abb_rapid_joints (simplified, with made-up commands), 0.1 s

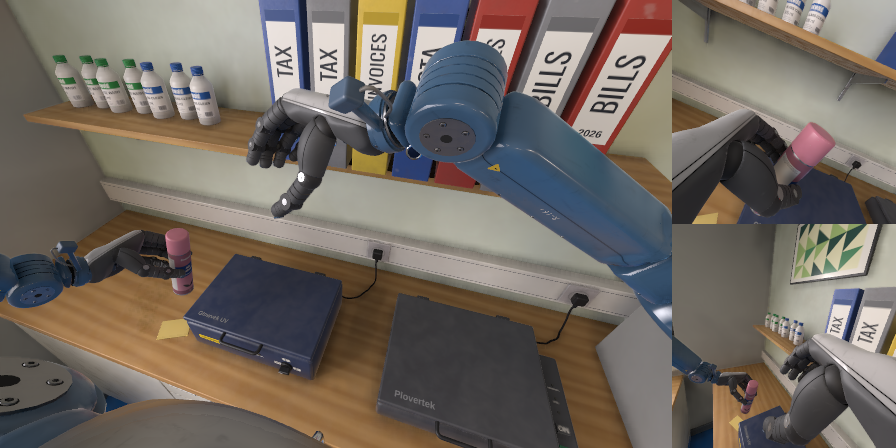R joints 77 11 -59 123 -118 64 -116, 447 290 692, -21 56 -80, 61 72 34, 82, tips 21 15 177, 30 118 178, 6 118 178, -18 119 173, -39 122 155. L joints 40 114 -93 113 -118 -29 -94, 460 637 352, 47 -69 -55, -83 -56 -1, 45, tips 21 -27 177, 30 -92 178, 6 -94 178, -18 -92 173, -39 -90 155. Torso joints 698. Head 24 39. Camera 134 41 922, 71 31 -63, 41 -91 0
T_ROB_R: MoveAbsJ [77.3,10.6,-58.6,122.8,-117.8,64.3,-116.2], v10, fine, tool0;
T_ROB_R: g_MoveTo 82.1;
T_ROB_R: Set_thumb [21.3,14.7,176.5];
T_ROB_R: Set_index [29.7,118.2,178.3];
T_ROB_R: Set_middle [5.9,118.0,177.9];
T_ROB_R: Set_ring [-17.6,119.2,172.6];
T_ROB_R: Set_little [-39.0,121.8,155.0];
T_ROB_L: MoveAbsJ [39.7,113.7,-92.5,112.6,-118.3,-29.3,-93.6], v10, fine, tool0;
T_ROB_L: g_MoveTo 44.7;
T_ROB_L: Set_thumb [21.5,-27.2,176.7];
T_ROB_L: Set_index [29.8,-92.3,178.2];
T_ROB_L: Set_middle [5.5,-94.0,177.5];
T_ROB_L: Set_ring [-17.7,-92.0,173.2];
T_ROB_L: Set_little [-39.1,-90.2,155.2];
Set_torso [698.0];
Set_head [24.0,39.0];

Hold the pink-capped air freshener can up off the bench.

T_ROB_R: MoveAbsJ [74.7,8.5,-62.8,119.4,-122.1,61.2,-118.4], v300, fine, tool0;
T_ROB_R: g_MoveTo 82.4;
T_ROB_R: Set_thumb [21.3,14.9,176.6];
T_ROB_R: Set_index [29.7,118.7,178.3];
T_ROB_R: Set_middle [5.8,117.2,177.9];
T_ROB_R: Set_ring [-17.6,119.0,172.6];
T_ROB_R: Set_little [-39.0,121.7,155.1];
T_ROB_L: MoveAbsJ [32.7,114.6,-83.4,115.5,-129.6,-28.8,-85.3], v400, fine, tool0;
T_ROB_L: g_MoveTo 29.6;
T_ROB_L: Set_thumb [21.4,-65.3,166.7];
T_ROB_L: Set_index [28.9,-70.9,171.4];
T_ROB_L: Set_middle [5.9,-83.7,174.2];
T_ROB_L: Set_ring [-17.3,-85.6,171.2];
